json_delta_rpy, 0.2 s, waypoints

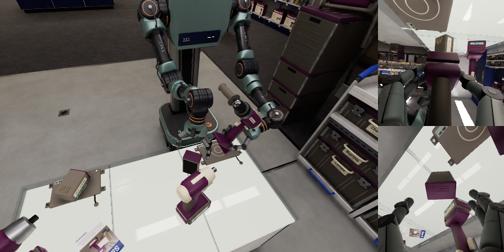R 607 -208 153, 12 -10 -99, 64 77 0, 108, tips 0 -63 145, 12 62 147, -12 62 146. L 602 -40 138, -1 -95 -31, 100 0 -3, 58, tips 0 40 145, 12 -35 147, -12 -35 147. Camera 1021 -396 746, -66 26 -71, 34 94 3

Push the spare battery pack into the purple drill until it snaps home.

{"right": {"position": {"x": -0.5, "y": -0.8, "z": -2.7}, "rotation": {"roll": 0.0, "pitch": -0.1, "yaw": 0.0}, "thumb": {"thumb_x": 0.0, "thumb_y": -0.2, "thumb_z": -0.1}, "index": {"index_x": 0.0, "index_y": -0.2, "index_z": -0.1}, "middle": {"middle_x": 0.0, "middle_y": -0.6, "middle_z": -0.2}}, "left": {"position": {"x": 0.3, "y": 0.6, "z": 2.4}, "rotation": {"roll": 0.8, "pitch": 0.1, "yaw": 0.1}, "grip": 0.34, "thumb": {"thumb_x": 0.0, "thumb_y": -27.2, "thumb_z": -6.8}, "index": {"index_x": 0.0, "index_y": 19.6, "index_z": -4.6}, "middle": {"middle_x": 0.0, "middle_y": 24.2, "middle_z": -6.4}}}
